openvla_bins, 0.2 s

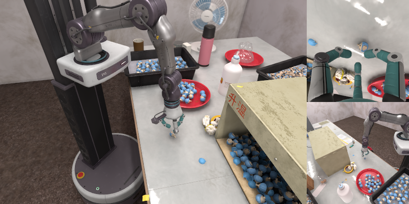R 85 110 788, 12 80 58, -13 -57 81, 28, tips 0 -21 111, 18 10 111, -18 10 111. Camera 646, -1 -77 -64

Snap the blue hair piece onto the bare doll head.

134 129 120 131 177 150 42 128 129 128 128 128 128 128 128 128
